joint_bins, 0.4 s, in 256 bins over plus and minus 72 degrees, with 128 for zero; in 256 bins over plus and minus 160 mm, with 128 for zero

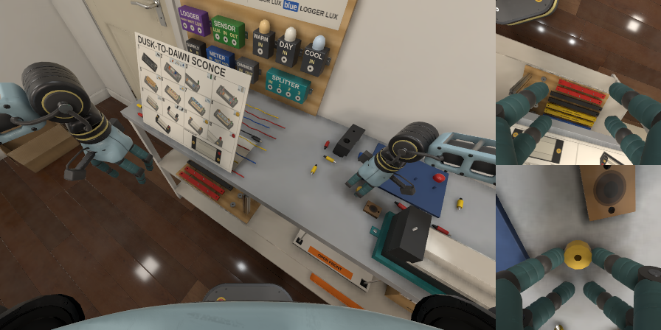R joints 101 74 -124 112 -97 60 89, 426 -328 817, 9 7 -99, -64 77 0, 21, tips 19 -19 131, 19 19 131, -19 12 129, -19 -11 129. L joints 103 76 -100 126 -88 87 126, 393 278 951, 4 -1 -100, 25 97 0, 55, tips 19 36 131, 19 -35 131, -19 -35 131, -19 35 131. Torso joints 669. Base. Head 0 55. Camera 125 0 1358, 57 0 -82, 0 -100 0

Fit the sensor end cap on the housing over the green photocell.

136 134 134 134 133 141 126 15 128 129 128 128 127 128 128 127 128 128 129 128 128 128 128 128 128 128 128 127 128 128 128 128 128 128 128 128 128 128 128 128 128 128 128 128 128 128
